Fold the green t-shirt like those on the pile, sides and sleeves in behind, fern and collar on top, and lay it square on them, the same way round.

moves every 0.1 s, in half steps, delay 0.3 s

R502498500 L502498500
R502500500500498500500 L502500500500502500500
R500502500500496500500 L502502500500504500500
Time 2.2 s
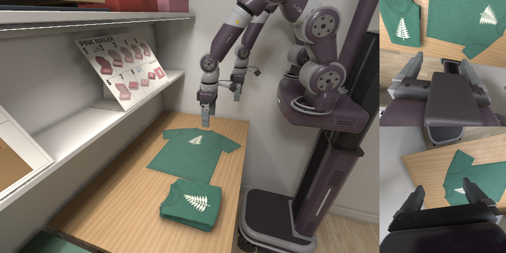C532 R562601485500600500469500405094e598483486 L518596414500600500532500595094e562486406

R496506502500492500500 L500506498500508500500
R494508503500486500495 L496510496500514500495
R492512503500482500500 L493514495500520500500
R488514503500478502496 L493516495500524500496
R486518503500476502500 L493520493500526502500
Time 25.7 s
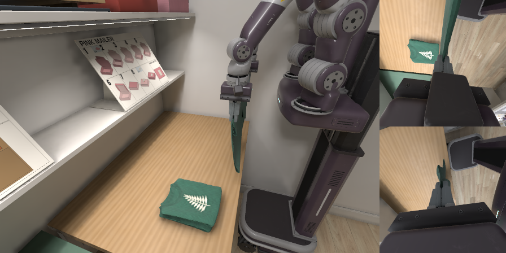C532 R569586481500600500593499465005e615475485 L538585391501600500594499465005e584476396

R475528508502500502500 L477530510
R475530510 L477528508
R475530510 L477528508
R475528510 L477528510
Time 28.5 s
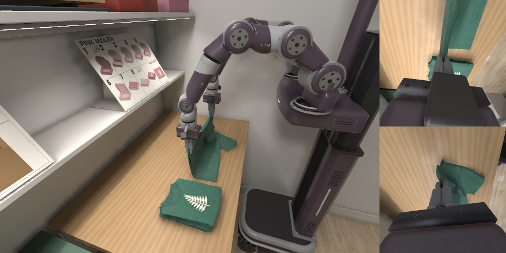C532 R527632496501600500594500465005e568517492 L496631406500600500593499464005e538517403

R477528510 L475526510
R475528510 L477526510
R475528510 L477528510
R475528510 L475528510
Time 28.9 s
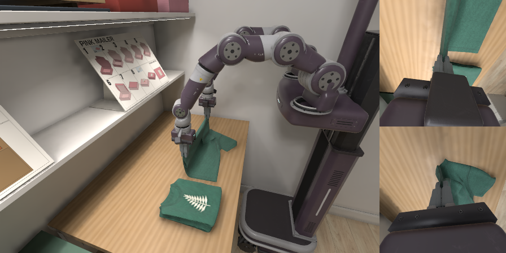C532 R521639499501600500593499464005e564525494 L490637408500600500593500464005e534526404

R475526510 L477528510
R475526510 L477526510
R475528510 L477526510
R477528510 L477526510
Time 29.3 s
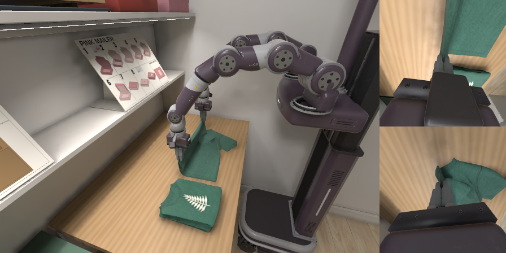C532 R515645501501600500594499465005e561535495 L484644410501600500593499464005e531535405

R475528510 L477526510
R475526508 L477526510
R479524508 L477524508
R479524508 L479524508500500502495
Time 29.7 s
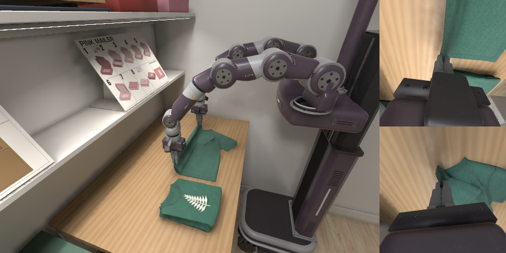C532 R509652503501600501593499464005e559545496 L478650412500600500593499464005e529546406

R481522508 L483520508
R486516505 L488514505
R492510505 L492508505
R498504502 L496504502
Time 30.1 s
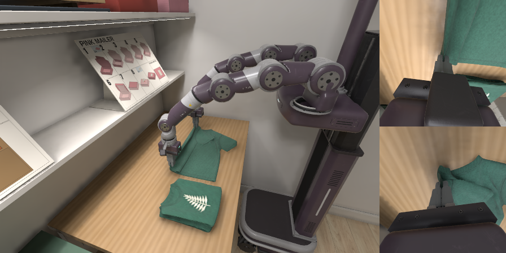C532 R503658505501600501593499464005e559558497 L473656414500600500593500464004e529558407

R502500502 L502502502
hold
hold
hold
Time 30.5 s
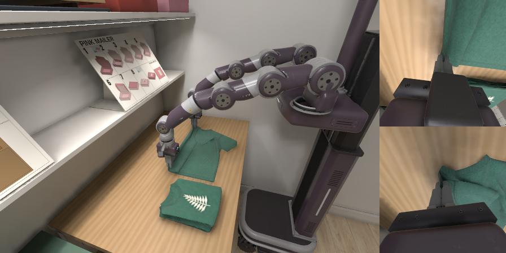C532 R501660505500600501593500464005e560566497 L470659415500600500593500464004e530567408

hold
R504498500 L504496500
hold
L504496500
hold
L504496500
hold
R504498500498500500505 L504496500500500500510
L504496500500500500506
R504496502500500500513 L504496500500500500510
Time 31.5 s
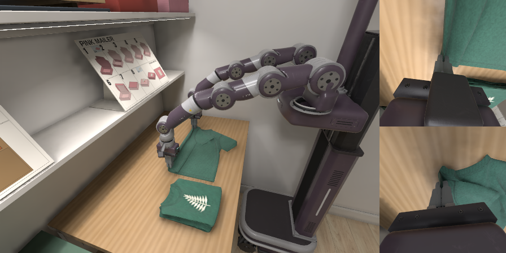C532 R501660505500600501593500464005e560566497 L470659415500600500593500464004e530567408

hold
hold
hold
R502498500500500500514 L504498502500500500514
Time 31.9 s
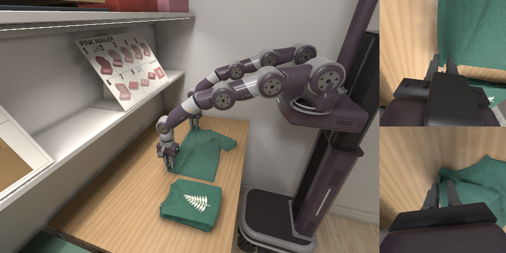C532 R501660506500600500593500464023e560567497 L470659415500600500593500464024e530567407

hold
hold
hold
hold
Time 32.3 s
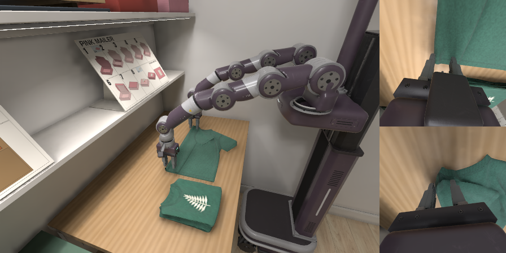C532 R501660506501600500593500464037e560567497 L470659415500600500593500464038e530567407

L506496499
R506496499
R508496499 L506496499
hold
hold
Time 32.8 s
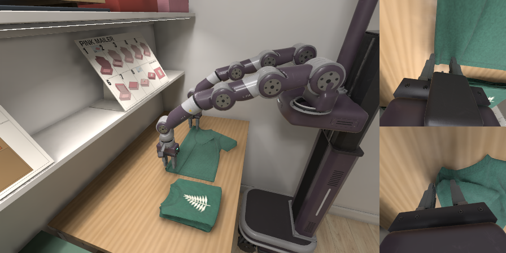C532 R501660505501600500593499464037e560568497 L471659415500600500593500464038e530567407

hold
R504494500 L504494500
R504488500500498502503 L504488500500500502503
R504478500 L504480500500498502500
R506470499500498500500 L506472499500496500500
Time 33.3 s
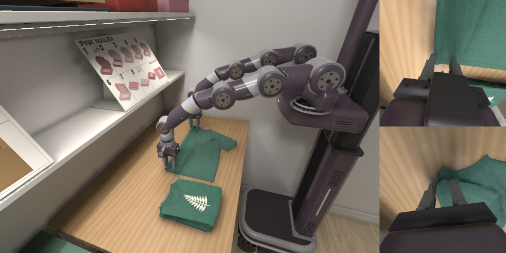C532 R501660505501600500593499464037e560566497 L471659415500600500593500464038e530566407

R510466499500498500500 L508466499
R512462499500496500505 L510462499500496500504
R514462497500496500500 L512464497
R516464495 L516466497500498500500
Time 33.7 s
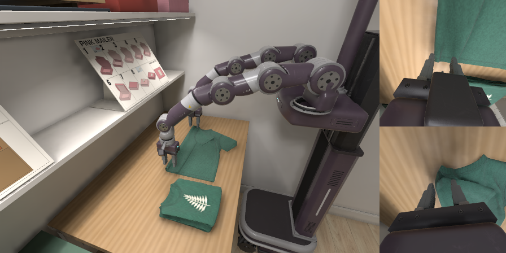C532 R502656505500600500594500466040e559560497 L471655415499600500594501466041e529560407

R523468486500498500500 L524468494
R534470479 L531470491
R547468469 L543472486
R557470461 L553472483
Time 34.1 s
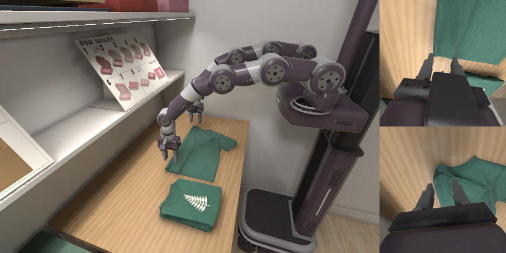C532 R504649504499600500595501468045e559548497 L473648414499600500595501468045e529549407

R564474456 L559474483
R566478454 L559480483
R564484454 L559486484
R560492456 L557492485
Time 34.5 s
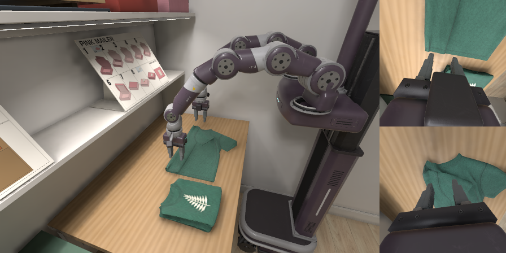C532 R513643498499600501595501468045e561534493 L482642411499600500595501468045e531536406

R556496459 L553496485
R554498459 L551498485
R555500461 L551498485
R555502461500500498497 L551498485
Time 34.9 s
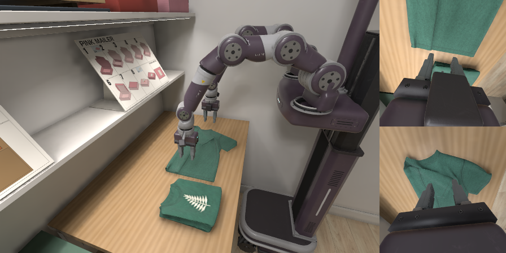C532 R526639488499600501595501469045e566523487 L494639408499600500595501468045e535526404

R554502459 L551500485
R554502459 L551502485500498498497
R553504461 L549504485
R549506463 L547504488
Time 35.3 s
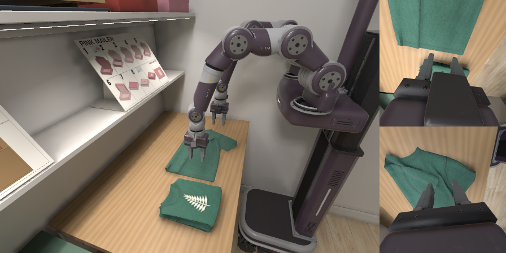C532 R538640478499600501595501468042e569519480 L505639404499600500595501468045e538521402

R541506468 L541504490
R538506474 L533504491
R526502481 L524504494
R515502489 L514502497
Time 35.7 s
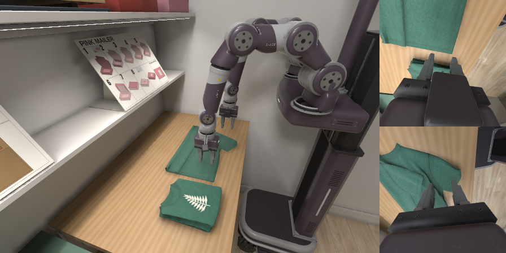C532 R549641469499600501595501469042e572517473 L516641401500600501595501468042e540519400

R510502495 L510500499
hold
L502498502
R502498502
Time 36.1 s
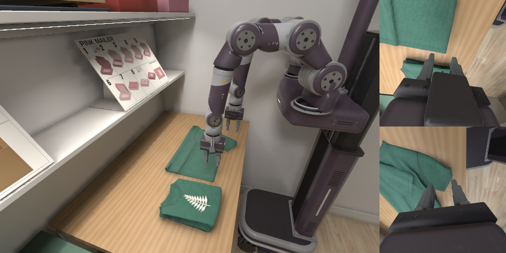C532 R554642465499600501595501469042e574517469 L521642399500600501595501468042e540518399

hold
hold
R500498502
L500498502
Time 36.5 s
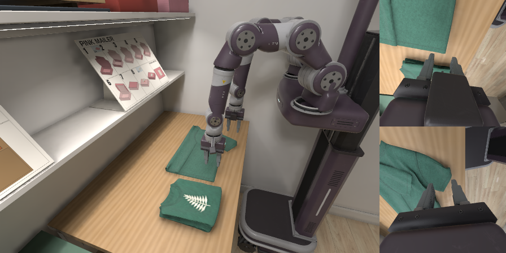C532 R555642464500600500595500468042e574517469 L521642399500600500595500468042e540518399

hold
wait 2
R500504500500504500500 L502504502
R500510498500508500500 L500508502
R498516496500514500500 L500516500
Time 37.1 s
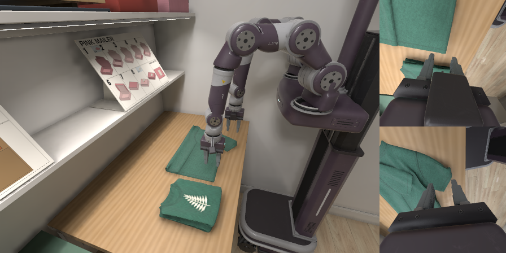C532 R555642465500600500595500469042e574517469 L521642399500600500595500468042e540518399

R497522494500520500500 L500522500
R497526494500522500500 L500524500
R495528494498522502500 L500524500
R497528494498522502500 L498524500498500502500
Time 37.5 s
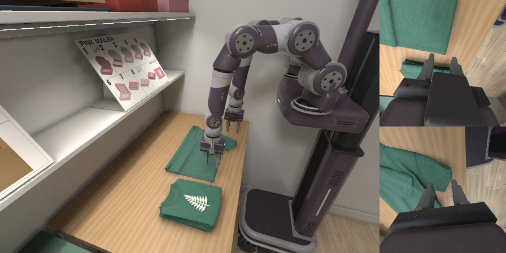C532 R554644464500600500593500463042e573520468 L521644399500600500595500468042e539521399

R497526492500524500500 L500526502
R495526492500524500500 L500526502
R495528492500522500500 L498526500500500500500
R497528494500522502500 L498524500
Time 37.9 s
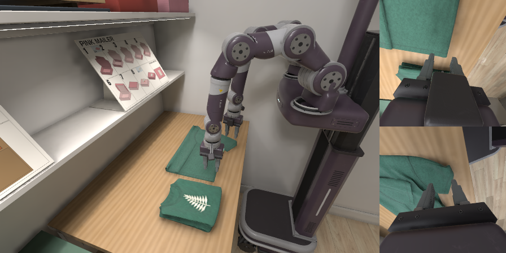C532 R553651463500600500585500447042e571526467 L520650399500600500595500468042e538526399

R497526494500524502500 L500524500
R497526494498522500500 L500524500
R495524494498520500500 L500522502
R498518496500516500500 L500518502
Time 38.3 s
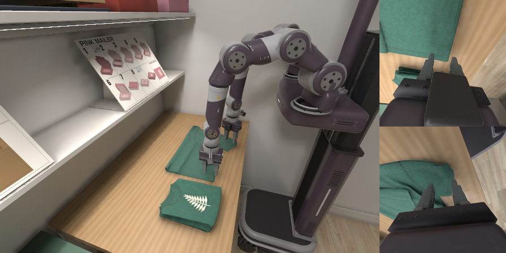C532 R551657461500600500574500433042e569532465 L519657399500600500595500468042e536532399

R500510496500510502500 L500510500
R500504498 L502504500
hold
R502498502500500500500
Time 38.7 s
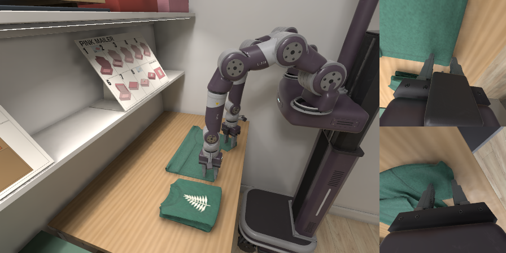C532 R551663459501600500563500422042e568538464 L519662399500600500595500468042e535537399

hold
hold
hold
R502502500 L502500502
R502504500 L502502502
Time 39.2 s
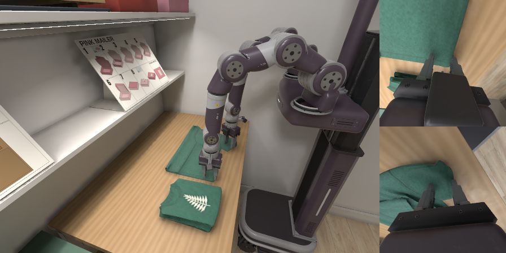C532 R550663459500600500561500421042e568538464 L518663399500600500595500468042e535538399

R502504502 L502502500
R502504502 L502502500500500500497
R502504500500500500497 L502504502
R502504500500500500508 L502504502
R502504502500500500490 L502504500
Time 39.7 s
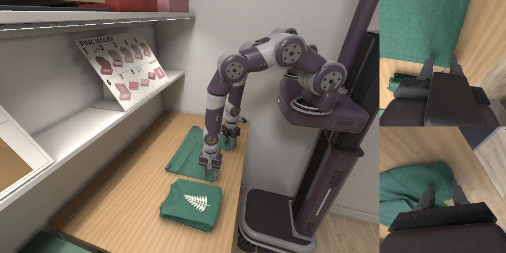C532 R550664459500600500562500421042e568539464 L518663399500600500595500468042e535539399

hold
hold
R502504502500500500510 L502504502498500498503
hold
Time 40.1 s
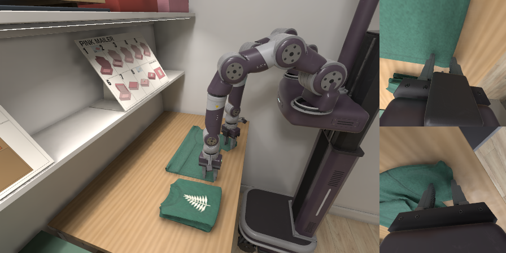C532 R550665459500600500562500421039e568540464 L518664399499600500595501468039e534540399

L502504500500500500500
hold
hold
hold
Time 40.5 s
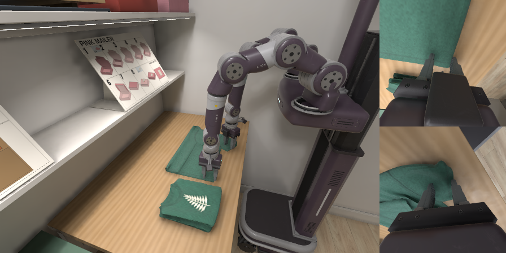C532 R550665459500600500562500421041e568540464 L518664399500600499595500468041e534540399

R504504502500500500494 L502504502500500498493
hold
hold
L504502500
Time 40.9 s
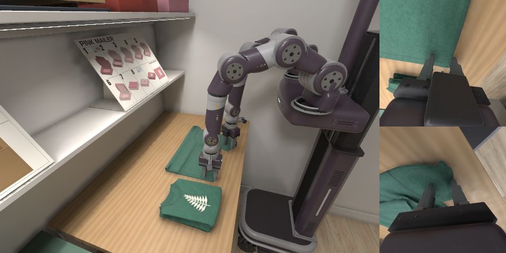C532 R550665459500600500562500421041e568540464 L518664399499600500595501468041e534540399

R502504502500500500494 L504502500500500500496
hold
hold
L504504500
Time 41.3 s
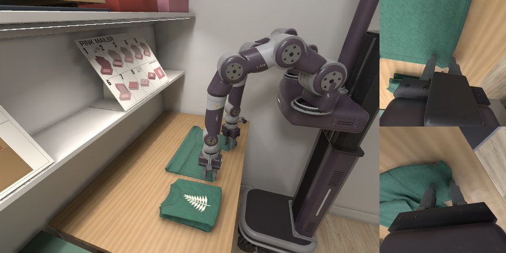C532 R550665459500600500562500421030e568540464 L518664399499600500595501468031e534540399

R504504502500500500495 L504504500500500498494
hold
hold
hold
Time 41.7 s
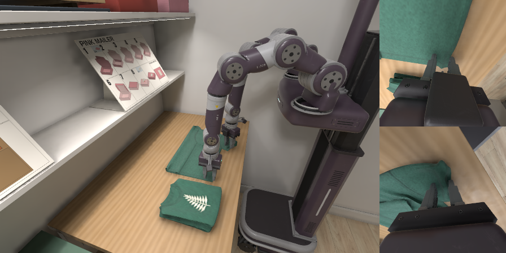C532 R550665459500600500562500421025e568540464 L518664399499600500595501468025e534540399

R502506502500500500494 L506504501500500498494
hold
R504504502 L504502500
L504504500
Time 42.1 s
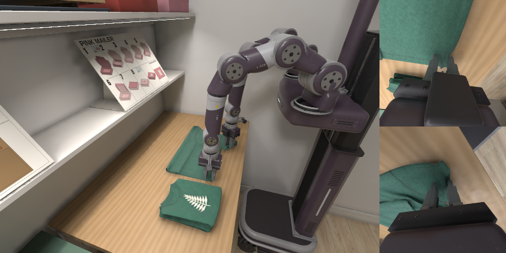C532 R550665459500600500562500421020e568540464 L518664399499600500595501468020e534540399

R502504500500500500495 L504504500500500498495
hold
hold
hold
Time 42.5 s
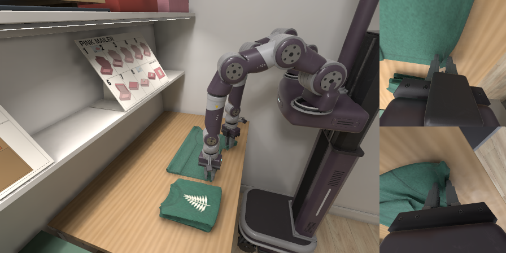C532 R550665459500600500562500421015e568540464 L518664399499600500595500468015e534540399

R502504502500500500495 L504504502498500500494
hold
hold
hold
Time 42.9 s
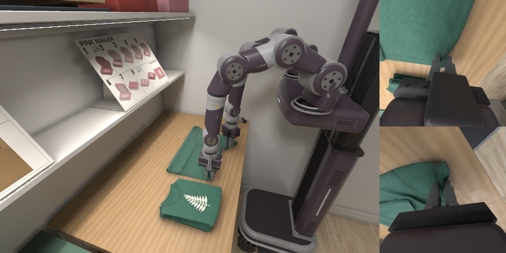C532 R550665459500600500562500421011e568540464 L518664399500600500595500468010e534540399

R504506502500500500496 L504504500500500498497
hold
R504504502
hold
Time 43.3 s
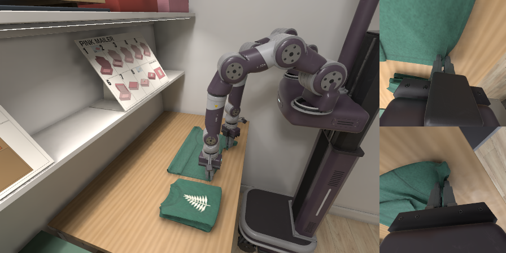C532 R550665459500600500561500421006e568540464 L518664399499600499595500468006e534540399

hold
L504502500
hold
L502504502
R504506502
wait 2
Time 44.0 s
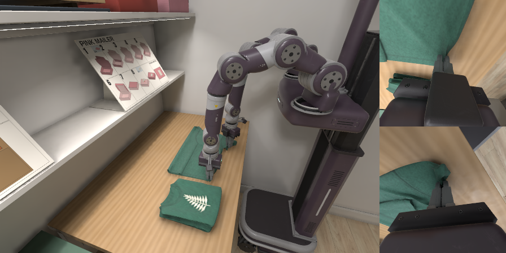C532 R550665459500600500561500421006e568540464 L518664399500600499595500468006e534539399

R504504502
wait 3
R502506502
hold
hold
R504504502
hold
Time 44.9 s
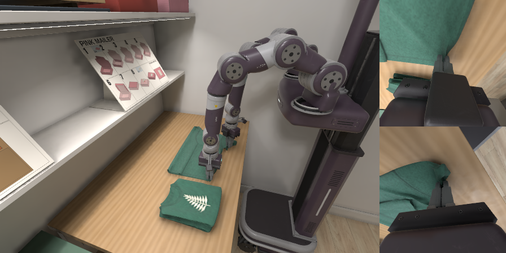C532 R550665459500600500561500421006e568540464 L518664399500600499595500468006e534540399

hold
hold
hold
R502506502
hold
hold
R504504502
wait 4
R502506502 L502502500
hold
R504504502 L502504502
hold
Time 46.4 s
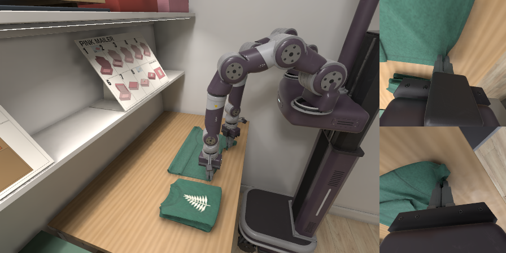C532 R550665459500600500561500421006e568540464 L518664399500600499595500468006e534540399

hold
hold
R502506502
hold
hold
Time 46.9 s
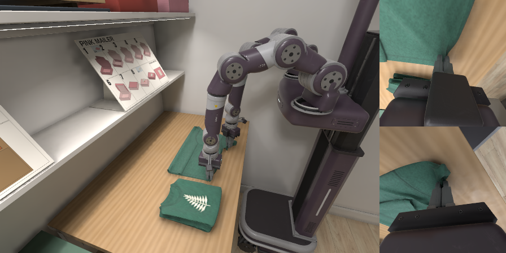C532 R550665459500600500561500421006e568540464 L518664399500600499595500468006e534540399

R504504502
hold
hold
hold
hold
R502506502
hold
R504504502
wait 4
R502506502
hold
hold
R504504502
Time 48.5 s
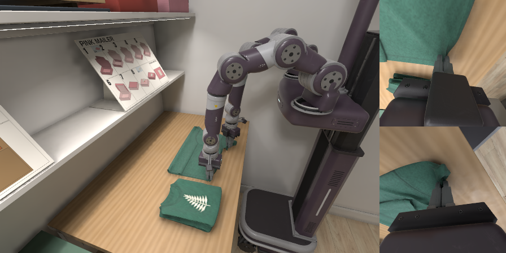C532 R550665459500600500561500421006e568540464 L518664399500600499595500468006e534540399

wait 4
R504500502 L504500500
R508494501 L506496499
R510484499 L510488499502500500495
R514474499 L514482497
R518472496 L516480497
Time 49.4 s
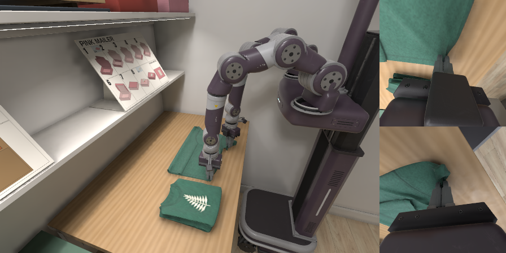C532 R550665459500600500561500421005e568540464 L519664399500600499595500468005e534539399

R520476496 L518482496
R520480496 L520486496
R520482494 L520492494
R522484494 L522494494
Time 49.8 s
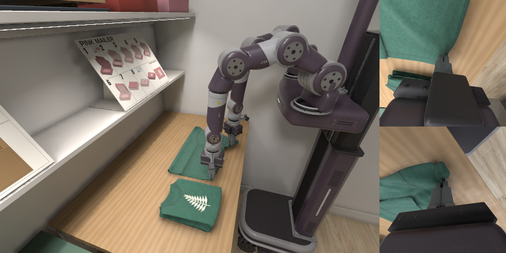C532 R553660458500600500561500421005e569535463 L521660398500600500595500468002e535536398

R526486494 L521492492
R528488493 L523492492
R528488493 L526494494
R528490493 L526496496
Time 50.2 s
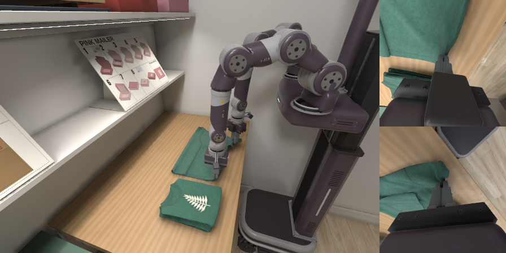C532 R557656457500600500561500421005e572531462 L525659397500600500595500468002e536533397

R529490491 L528496493
R531492491 L527496491
R531492491 L529496491
R531494491 L527496491
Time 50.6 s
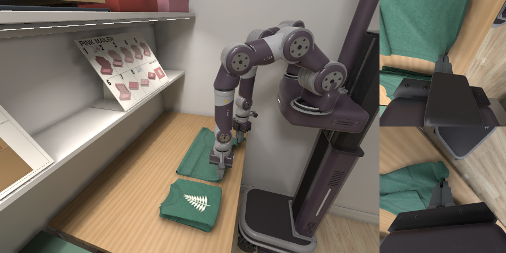C532 R563654455500600500561500421005e574528459 L531658395500600500595500468002e537532396

R529496491 L526498494
R522498494 L520498496
R516498497 L514498497
R508498499500500498500 L508498499
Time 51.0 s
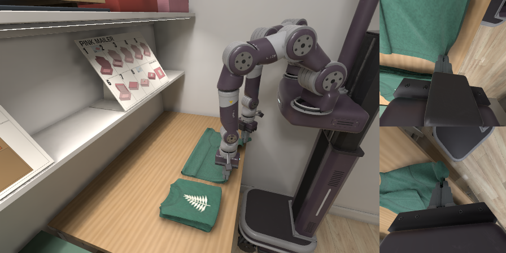C532 R570653453500600500561500421005e577526456 L536657393500600500595500468002e538531393

hold
hold
hold
hold
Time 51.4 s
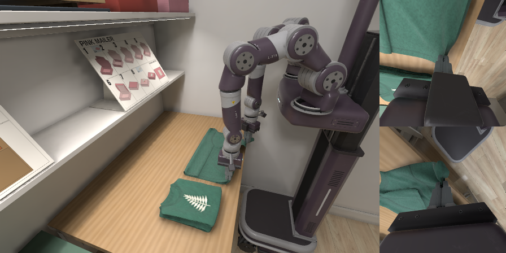C532 R572652452500600500561500421005e579525455 L539657393500600500595500468002e539531392

hold
R500498502500498500500
R498496502500496500500 L500498500
R496492504500494500500 L498496502500500498500
R492488505500492502500e507490511 L496494502502500496500e496498502
R488484505500488502500e501486512 L494492503501500494500
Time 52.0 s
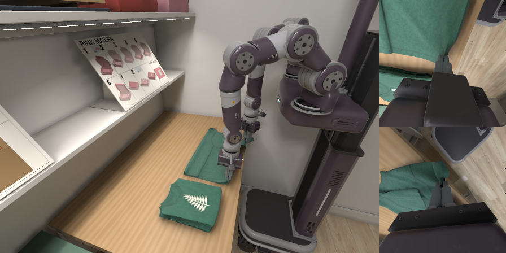C532 R572652452501600500562500422005e579525455 L538657393500600500595500468002e539531392

R487482507500486500500 L494492503499500492500
R483482508500484500500 L492492505499500492500
R481482508500482500500 L492492505499500492500
R479482508500480500500 L490492505501500492500
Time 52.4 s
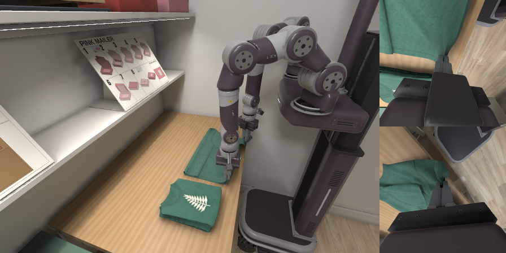C532 R570649453500600500568500427005e579523457 L537656393504600501595496468002e538530392

R479484508498480500500 L493492507501500490500
R477486510500480498500 L490492505499500490500
R475486510500480498500 L488494505499500492500
R475488510500480496500 L490496505499500492500
